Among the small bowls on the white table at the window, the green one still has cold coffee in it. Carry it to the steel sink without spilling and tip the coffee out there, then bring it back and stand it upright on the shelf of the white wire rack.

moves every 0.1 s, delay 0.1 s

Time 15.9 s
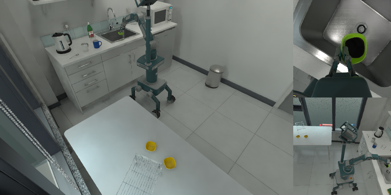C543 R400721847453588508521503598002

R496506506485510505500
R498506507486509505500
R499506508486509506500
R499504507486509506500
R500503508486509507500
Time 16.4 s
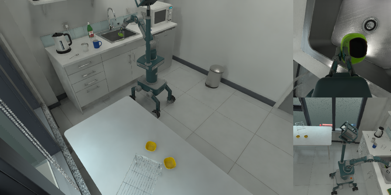C543 R398725851445583493537532587002

R501501508486509508500
R502498509486508508500
R503495509486508508500
R503494509486508509500
R504494509487508509500
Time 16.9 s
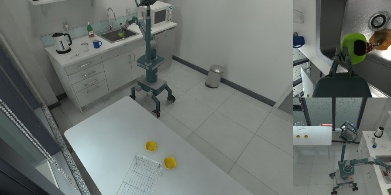C543 R398725856432571482543559568002

R505494509487507509500
R506494509487507510500
R506496508487507511500
R507496508487507512500
R508497508487506512500
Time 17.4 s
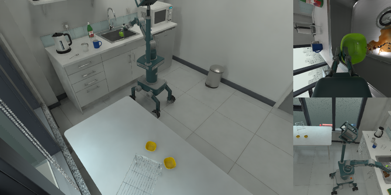C543 R400723861417551477538582544002

R509497508488505512500
R508498507489504511500
R507499506491503509500
R505498503494502507500
R503499501496501504500
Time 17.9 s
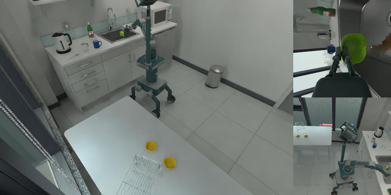C543 R404722866407528476523595523002

R502499500498500502500
hold
hold
hold
hold
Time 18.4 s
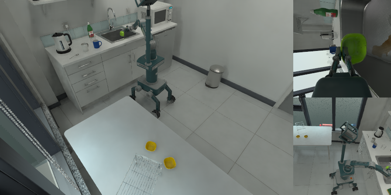C543 R405722866406525476520596520002

hold
R500498498
hold
hold
hold
